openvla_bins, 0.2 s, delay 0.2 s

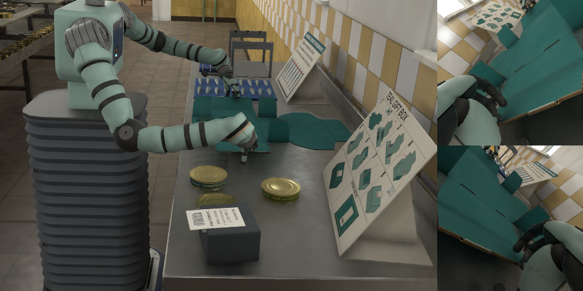R 92 33 1467, 9 78 62, 41 -60 69, 30, tips 13 10 91, 13 69 92, 5 36 62. L 59 -179 1971, 11 98 14, -51 -6 86, 30, tips 13 -10 91, 13 -69 91, 5 -36 63. Base. Camera 610, 3 -92 -39

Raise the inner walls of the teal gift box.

127 111 140 128 128 128 95 128 128 128 128 128 128 128 128 128 129 125 108 128 128 128 95 128 128 128 128 128 128 128 128 128 128 128 128
